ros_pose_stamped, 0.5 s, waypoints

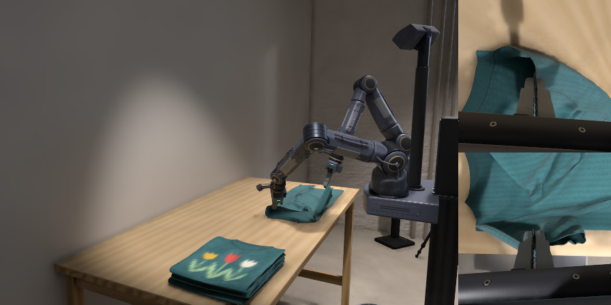R 364 18 151, 30 15 -94, 7 -99 -14, 3. L 575 163 49, 30 -49 -82, 43 -70 57, 2. Base. Camera -111 1884 604, 47 -87 -16, -88 -48 0
right_pose: {position: {x: 0.3636, y: 0.0181, z: 0.1512}, orientation: {x: -0.985, y: -0.022, z: -0.155, w: 0.073}}
right_gripper: {position: 0.0031}
left_pose: {position: {x: 0.5746, y: 0.1635, z: 0.0492}, orientation: {x: 0.918, y: 0.261, z: 0.082, w: 0.288}}
left_gripper: {position: 0.0023}
base: {forward: 0.0000, left: 0.0000, turn_left: 0.000}

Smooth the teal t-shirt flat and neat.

right_pose: {position: {x: 0.3637, y: 0.0178, z: 0.1512}, orientation: {x: -0.985, y: -0.022, z: -0.155, w: 0.073}}
right_gripper: {position: 0.0000}
left_pose: {position: {x: 0.6057, y: 0.1752, z: 0.0613}, orientation: {x: 0.926, y: 0.229, z: 0.071, w: 0.292}}
left_gripper: {position: 0.0041}
base: {forward: 0.0000, left: -0.0001, turn_left: 0.000}
